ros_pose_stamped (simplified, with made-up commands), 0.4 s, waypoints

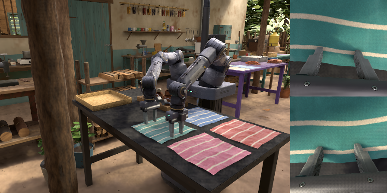R 606 134 14, 0 5 -100, 100 -1 0, 53. L 606 338 13, 0 0 -100, -100 1 0, 54. Base. Camera 1329 1003 480, -60 -76 -27, -78 62 -1
right_pose: {position: {x: 0.6056, y: 0.1342, z: 0.0137}, orientation: {x: -0.709, y: -0.705, z: -0.017, w: 0.018}}
right_gripper: {position: 0.0535}
left_pose: {position: {x: 0.6063, y: 0.3381, z: 0.0133}, orientation: {x: -0.704, y: 0.711, z: 0.001, w: 0.001}}
left_gripper: {position: 0.0543}
base: {forward: 0.0000, left: 0.0000, turn_left: 0.000}

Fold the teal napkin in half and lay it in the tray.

right_pose: {position: {x: 0.6053, y: 0.1343, z: 0.0119}, orientation: {x: -0.709, y: -0.705, z: -0.017, w: 0.018}}
right_gripper: {position: 0.0478}
left_pose: {position: {x: 0.6057, y: 0.3380, z: 0.0115}, orientation: {x: -0.706, y: 0.708, z: 0.002, w: 0.000}}
left_gripper: {position: 0.0483}
base: {forward: 0.0003, left: -0.0003, turn_left: 0.000}
